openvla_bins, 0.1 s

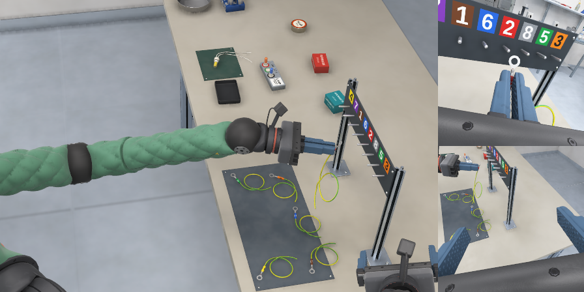R 323 198 1306, 20 -33 92, 96 -12 -25, 110. L 266 5 1734, 99 14 -2, -11 64 -76, 4. Camera 1466, 3 -72 -70

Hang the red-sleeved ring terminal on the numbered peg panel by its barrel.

128 128 128 128 128 128 255 134 128 129 128 132 125 0
